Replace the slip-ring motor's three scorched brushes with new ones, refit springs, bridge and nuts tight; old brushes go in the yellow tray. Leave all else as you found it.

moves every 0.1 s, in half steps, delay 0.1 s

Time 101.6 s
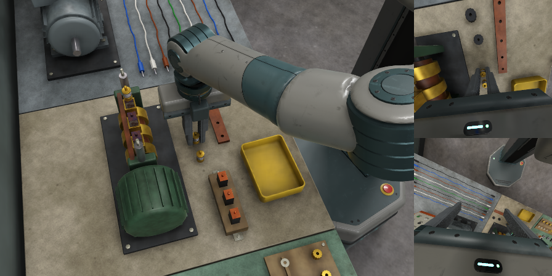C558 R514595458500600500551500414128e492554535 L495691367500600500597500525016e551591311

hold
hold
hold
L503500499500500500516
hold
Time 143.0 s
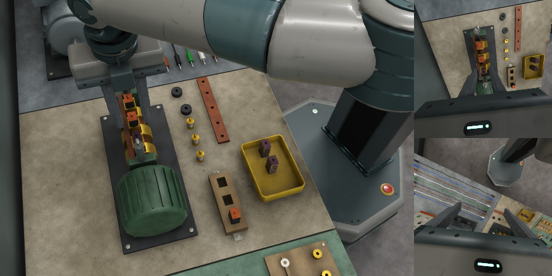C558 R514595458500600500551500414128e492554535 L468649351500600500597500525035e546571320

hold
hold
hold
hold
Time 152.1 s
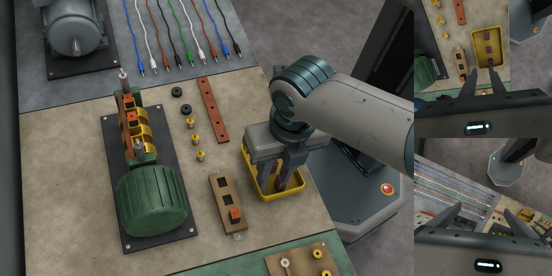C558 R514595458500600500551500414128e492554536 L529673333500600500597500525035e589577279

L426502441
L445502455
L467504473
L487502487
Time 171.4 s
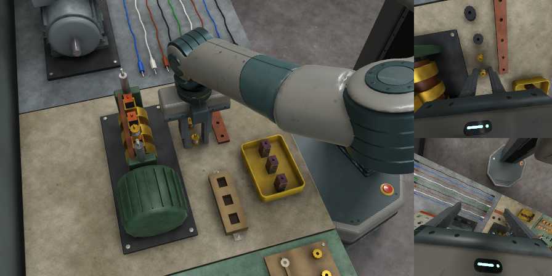C558 R514595458500600500551500414128e492554535 L495691367500600499597500525032e550589312

L503498499500500500492
hold
hold
hold
L503498499502500501476
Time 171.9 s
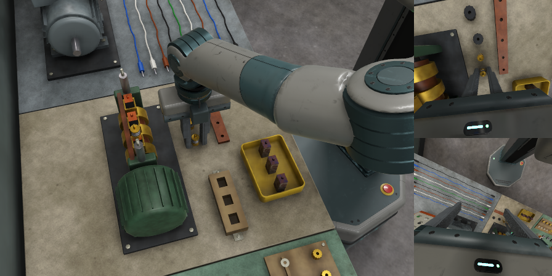C558 R514595458500600500551500414128e492554535 L495692367500600499597500525024e550589312

hold
hold
hold
L502498501
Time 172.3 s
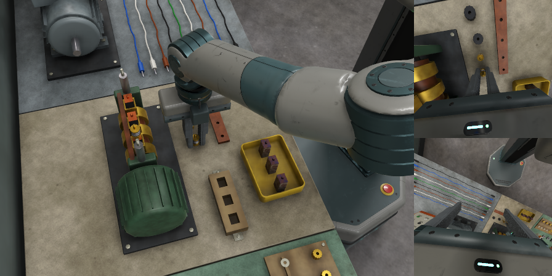C558 R514595458500600500551500414128e492554535 L495692367500600500597500525016e550589312

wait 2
L503484499
L501466498
L497434498
L493408496
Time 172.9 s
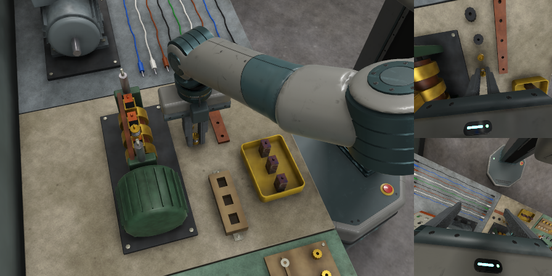C558 R514595458500600500551500414128e492554535 L495688367500600500597500525016e551586311

L484386495
L476380493e500428507
L466380491e495432516
L458382488
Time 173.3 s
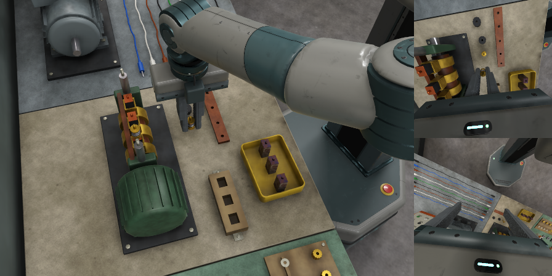C558 R514595458500600500551500414128e492554536 L491669366500600500597500525016e551574312

L447390484
L434396481
L424414479
L416434477
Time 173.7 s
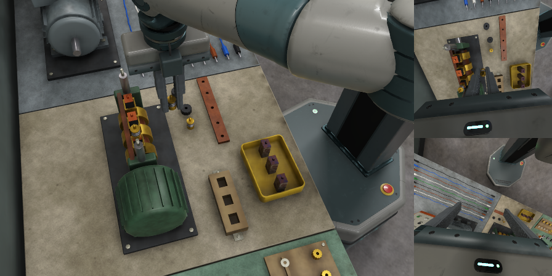C558 R514595458500600500551500414128e492554536 L481650363500600500597500525016e549566316

L424466479
L439494481
L462516486
L482526491
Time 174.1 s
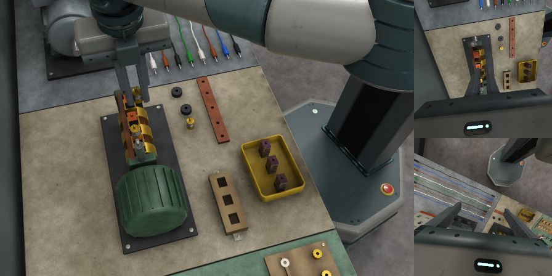C558 R514595459500600500551500414128e492554536 L468645360501600501597499525016e544568324

L495520497
hold
hold
hold
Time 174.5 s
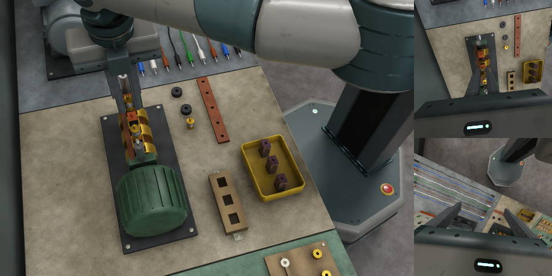C558 R514595458500600500551500414128e492554536 L466648359500600500597500525016e544570325

L504512500
L504526500
L504532500
L503528499
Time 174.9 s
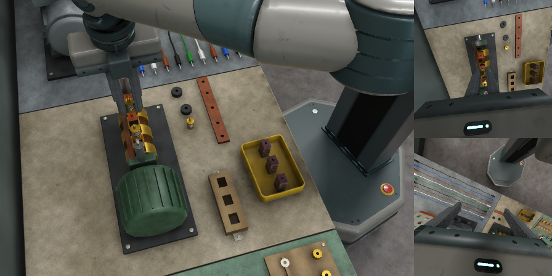C558 R514595459500600500551500414128e492554536 L466651360500600500597500525016e544571325

L503522499
L503518499
L503512499
hold
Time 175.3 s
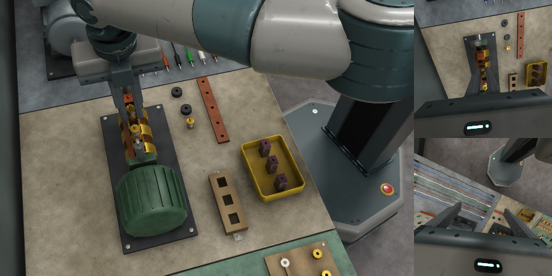C558 R514595458500600500551500414128e492554536 L466656360500600500597500525016e543574325

hold
L504502500500500500516
hold
L503502499
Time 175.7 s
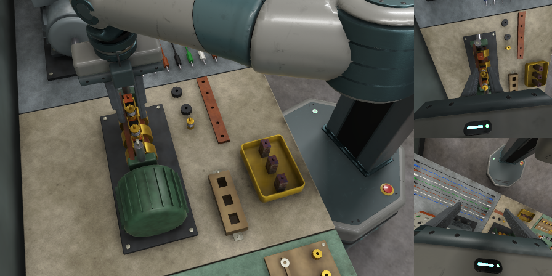C558 R514595458500600500551500414128e492554536 L466656360500600500597500525032e543575325

hold
L503490499
L504476500
L504452500
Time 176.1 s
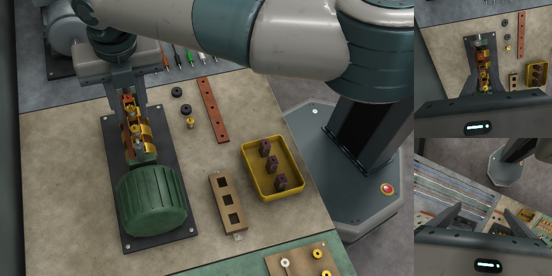C558 R514595458500600500551500414128e492554536 L466655360500600500597500525032e543574325

L504428500
L510418503
L520426510
L539450524
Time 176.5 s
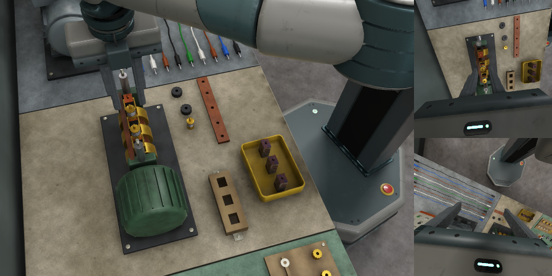C558 R514595459500600500551500414128e492554536 L467643360500600500597500525032e545567324

L561478539e519470481
L578508549500500500503
L588532556
L585556556
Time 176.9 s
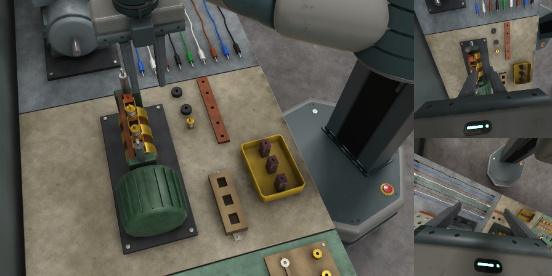C558 R514595458500600500551500414128e492554536 L477642367499600499597501525035e547563321

L575578550
L561596539
L545608530
L532612520e485562505
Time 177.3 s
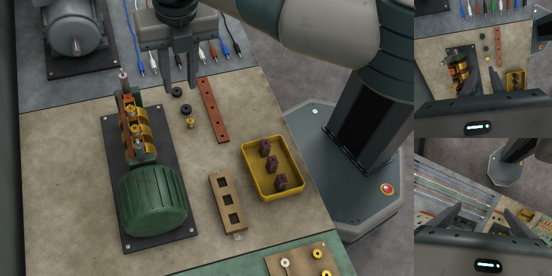C558 R514595459500600500551500414128e492554536 L489658376500600499597501525035e548569318

L522614513e486564508
L515598507
L510574503
L504544500
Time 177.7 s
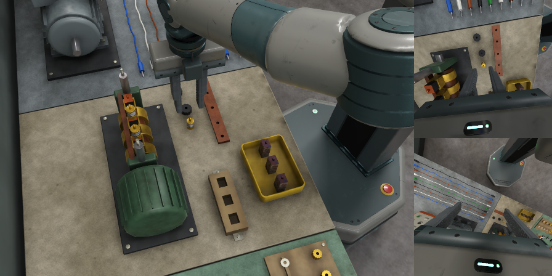C558 R514595459500600500551500414128e492554535 L492675378500600500597500525035e546577319

L504520500
L503506499
hold
hold
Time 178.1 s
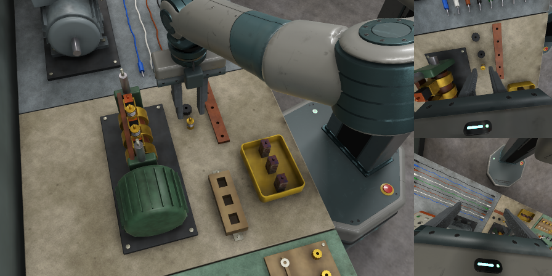C558 R514595458500600500551500414128e492554535 L492679378500600500597500525035e546580319

hold
L503508499
L503520499500500500497
L503536499
L503546499
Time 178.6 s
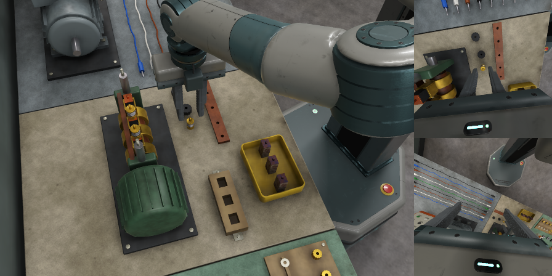C558 R514595459500600500551500414128e492554535 L492682378500600500597500525032e546583319

L503548499
L503542499
L503532499
L503520499
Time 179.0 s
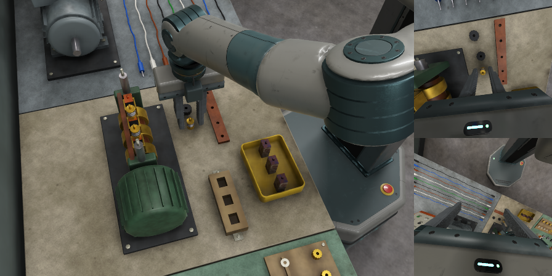C558 R514595458500600500551500414128e492554535 L492690378500600500597500525032e545588320

hold
hold
hold
L503498499500500500492
hold
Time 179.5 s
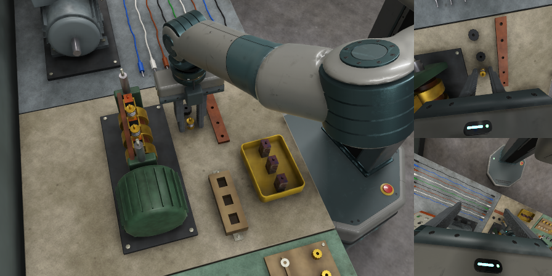C558 R514595458500600500551500414128e492554535 L492691378500600500597500525032e545589320

hold
hold
L503498499500500500476
hold
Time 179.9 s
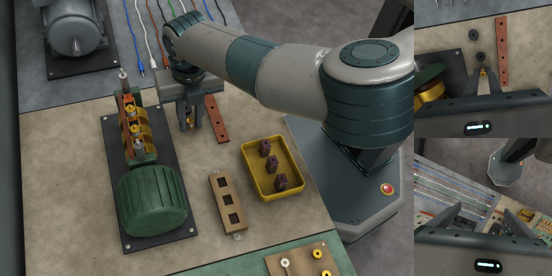C558 R514595458500600500551500414128e492554535 L492691378500600500597500525016e545589320

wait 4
L503484499
L502466501
L497434498
L493408496
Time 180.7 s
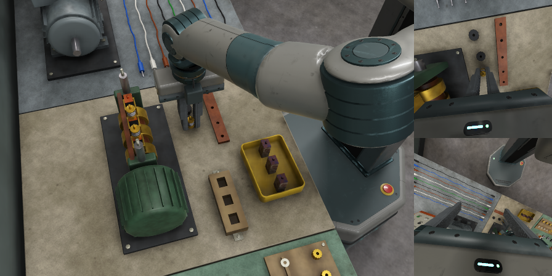C558 R514595458500600500551500414128e492554535 L492688378500600500597500525016e545586320

L483386494
L476380493e501432505
L466380491e501436510
L456382487e500438516
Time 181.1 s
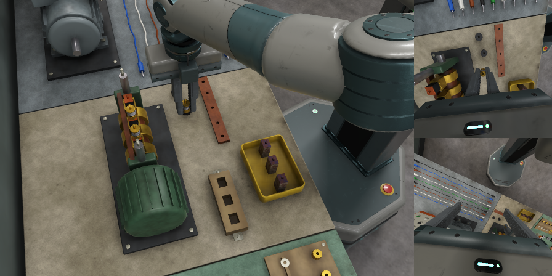C558 R514595458500600500551500414128e492554536 L489669377500600500597500525016e546574319

L446388486
L434396481
L424414479
L417434475
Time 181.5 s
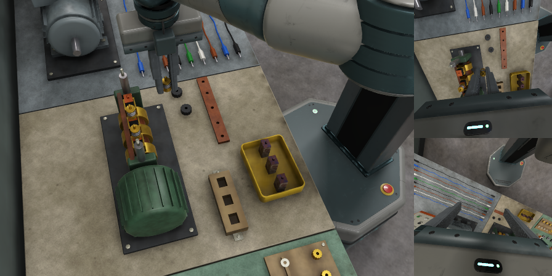C558 R514595458500600500551500414128e492554535 L478650374501600500597499525016e545566325

L425466478
L437494480
L461518488
L481526493
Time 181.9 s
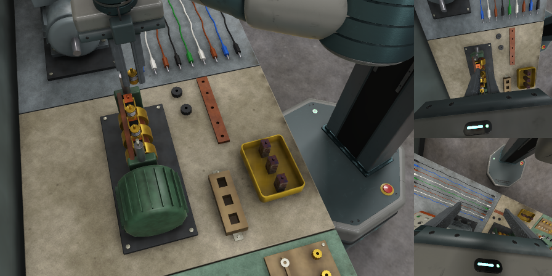C558 R514595459500600500551500414128e492554535 L465645370501600500597499525016e540569333

L495520497
hold
hold
hold
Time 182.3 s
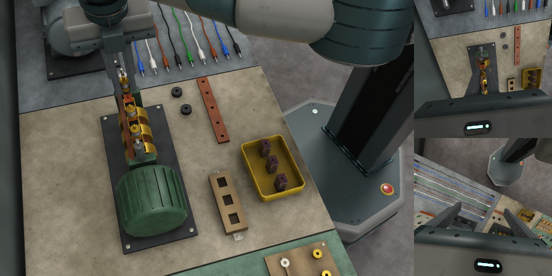C558 R514595458500600500551500414128e492554535 L463648370500600500597500525016e540570333

L504514500
L504526500
L504532500
L503528499
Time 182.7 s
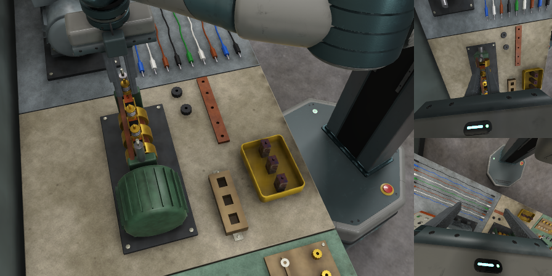C558 R514595459500600500551500414128e492554535 L463652370500600500597500525016e539573333

L503522499
L503518499
L503512499
hold
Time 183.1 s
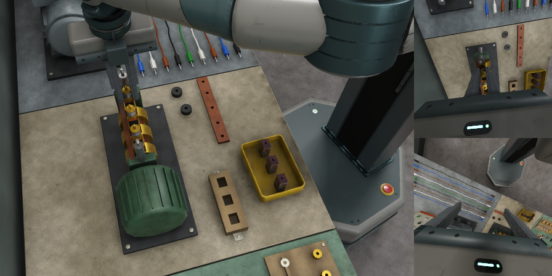C558 R514595459500600500551500414128e492554535 L463656370500600500597500525016e539575333

hold
hold
L503504499500500500516
hold
hold
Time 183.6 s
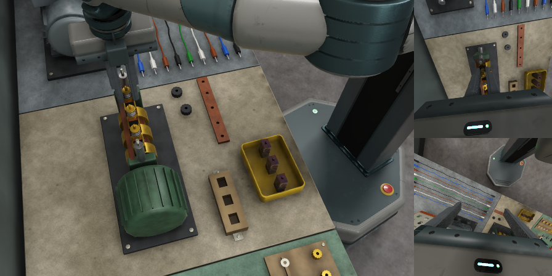C558 R514595459500600500551500414128e492554535 L463656370500600500597500525031e539575333

hold
L504492500
L505478499
L505460499
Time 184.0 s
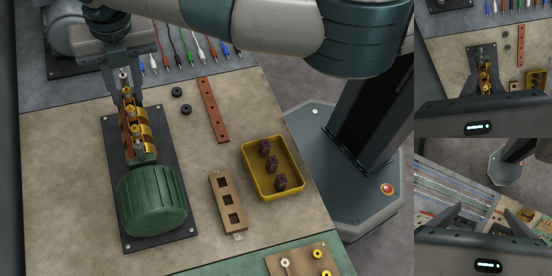C558 R514595459500600500551500414128e492554535 L463656370500600500597500525032e539575333

L506432501
L511414505500500500503
L530420511
L554444523500500500504
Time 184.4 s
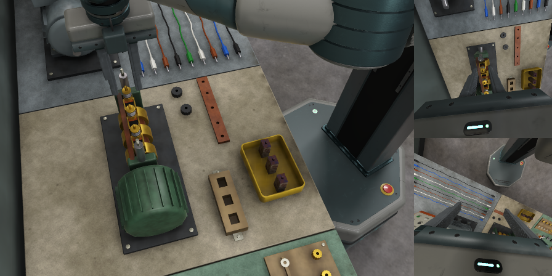C558 R514595458500600500551500414128e492554535 L464647370500600499597500525032e540569333

L584476535
L607500547500500500503e529470457
L619522551e528480458
L619540554e520492468
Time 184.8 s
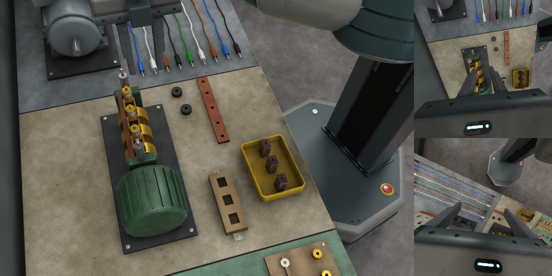C558 R514595458500600500551500414128e492554535 L476640376499600499597501525039e545562326

L612564551e509514477
L601582545502500497505e502526485
L583602536e494548491
L565614528e488562497
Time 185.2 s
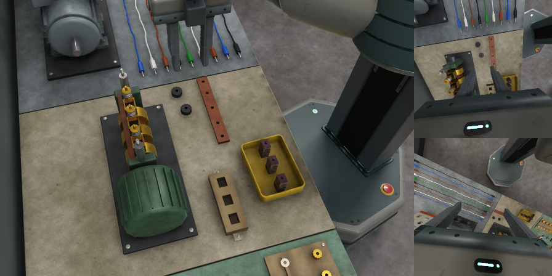C558 R514595459500600500551500414128e492554536 L495650385499600499597501525044e547562321

L547622519e485572502
L532622513
L519600507
L511572505
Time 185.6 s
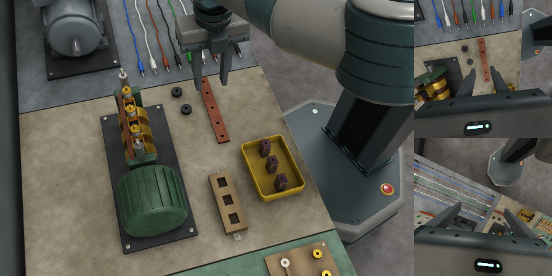C558 R514595458500600500551500414128e492554535 L504671389501600499597500525044e545573321

L504538500
hold
L503502499
hold
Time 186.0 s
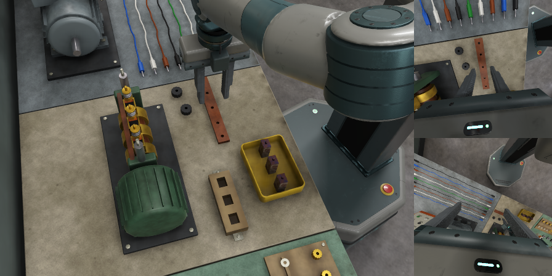C558 R514595458500600500551500414128e492554535 L505681389501600500597499525044e544579322

hold
hold
L501514498
L501530498
L503546499
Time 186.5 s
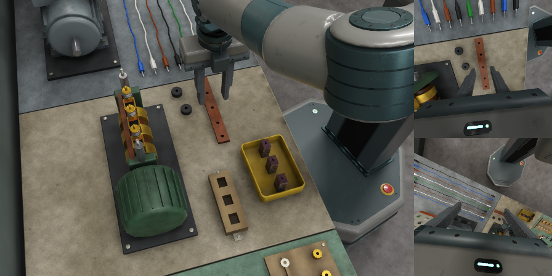C558 R514595459500600500551500414128e492554535 L505682389501600500597500525044e544580322

L503552499
L503544499
L503528499
L503512499
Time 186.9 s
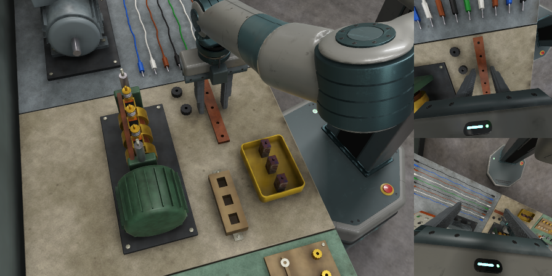C558 R514595458500600500551500414128e492554535 L505691389501600500597499525044e543587323

hold
hold
L503498499499500502490
hold
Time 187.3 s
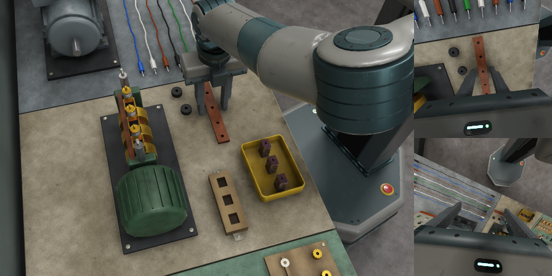C558 R514595458500600500551500414128e492554535 L505692389501600500597500525043e543587323

hold
hold
L503498499502500501466
hold
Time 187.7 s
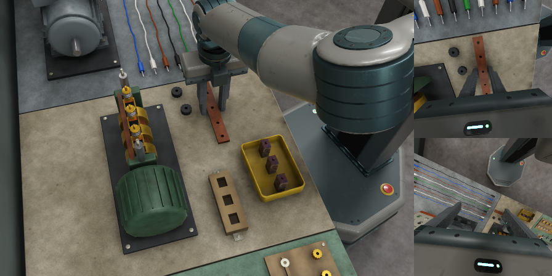C558 R514595458500600500551500414128e492554535 L505692389500600499597500525025e543587323

hold
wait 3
L502484501
L501464498
L496430495
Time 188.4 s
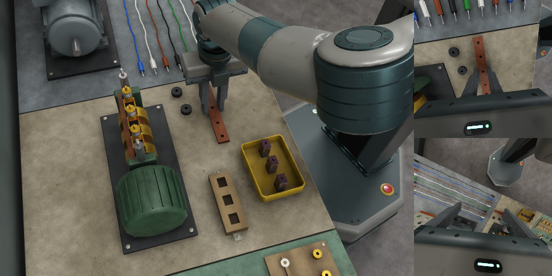C558 R514595458500600500551500414128e492554535 L505690389500600500597500525025e544586323

L490402489e508436491
L480382483e511426490
L472376476e515422490
L463380468e515436490
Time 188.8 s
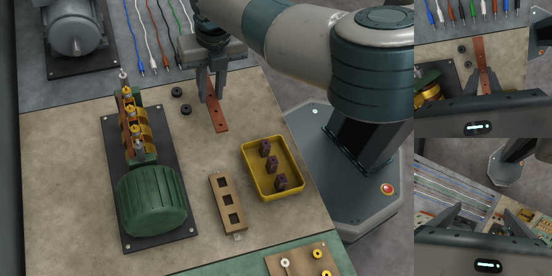C558 R514595458500600500551500414128e492553536 L503676388499600500597501525025e545577321

L454384460e514446492
L445390452e512452496
L436398447
L428408442500500500500
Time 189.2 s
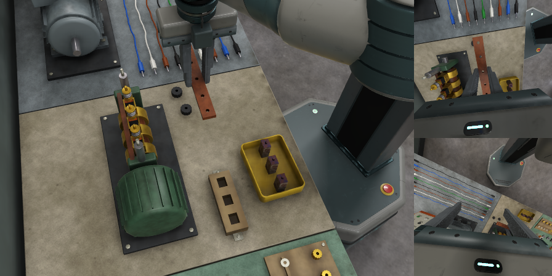C558 R514595458500600500551500414128e492554535 L493654380500600500597500525025e549564319

L422420436
L413436431
L411454427
L415480432
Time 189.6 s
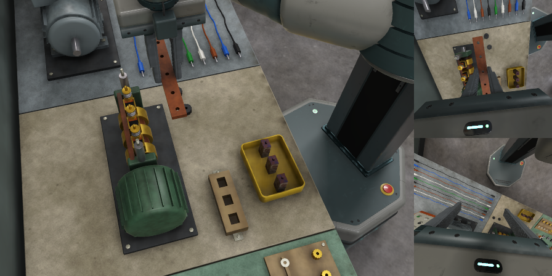C558 R514595459500600500551500414128e492554536 L479641369501600500597499525025e547562321

L429502440
L454520460
L477526477
L494520491
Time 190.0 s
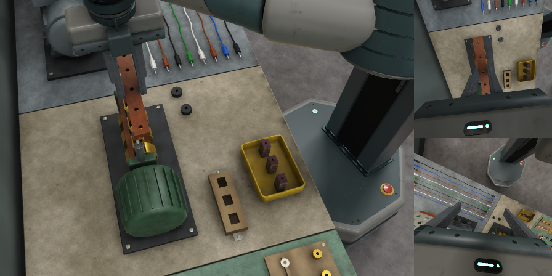C558 R514595458500600500551500414128e492554535 L467641360501600500597499525025e544566325

hold
hold
hold
hold
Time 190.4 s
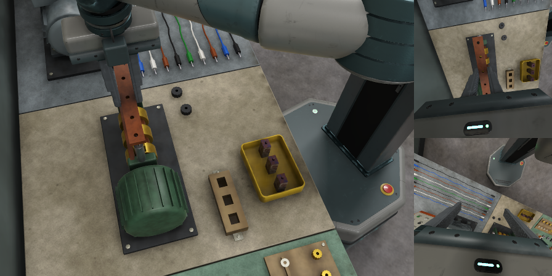C558 R514595458500600500551500414128e492554536 L466643359500600500597500525025e544567325

L504506500
L503514502
L503522502
L503526499
L503526499
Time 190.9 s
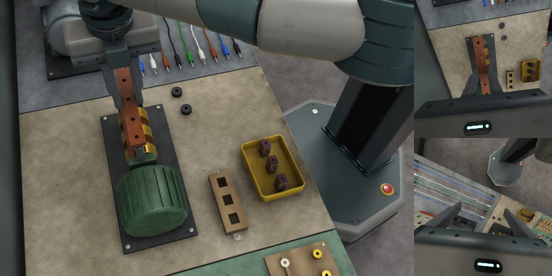C558 R514595458500600500551500414128e492554536 L466646360500600500597500525025e544568325

L503522499
L503514499
hold
hold
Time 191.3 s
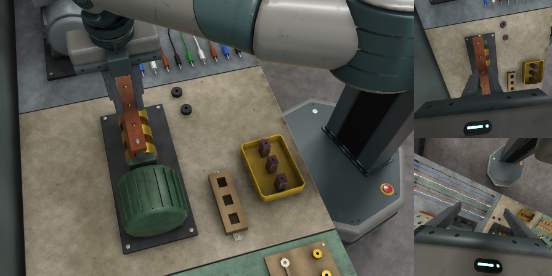C558 R514595458500600500551500414128e492554536 L466649359500600500597500525025e544571325

hold
L504504500500500500517
hold
hold
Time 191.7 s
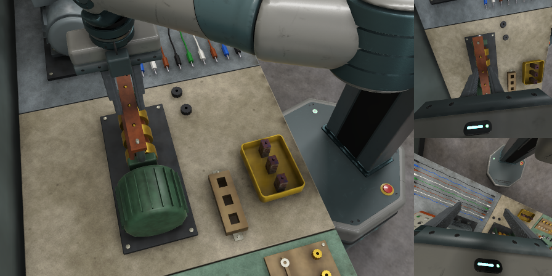C558 R514595459500600500551500414128e492554535 L466650360500600500597500525042e543571325

hold
L504494498
L504480498
L505462503
